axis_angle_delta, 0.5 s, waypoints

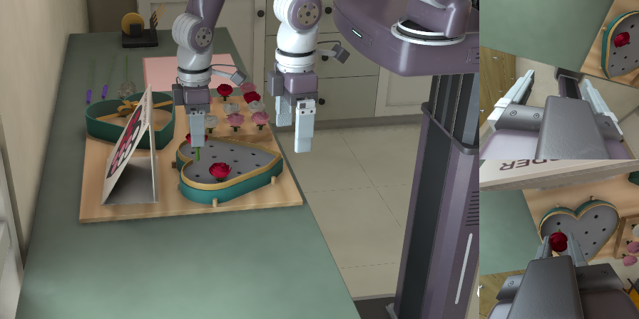R 470 48 140, -1 0 -100, -1 -100 0, 32. L 317 252 240, -1 0 -100, 10 -100 0, 94. Base. Camera 586 1282 769, -14 -86 -48, -99 16 1

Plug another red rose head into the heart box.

right position: 0.0 0.2 -0.4; rotation: 0.51 -0.62 0.60 0.8; gripper: 3.0
left position: 0.0 -0.1 0.0; rotation: 0.28 -0.79 -0.55 0.6
base: 0.0 0.0 0.0
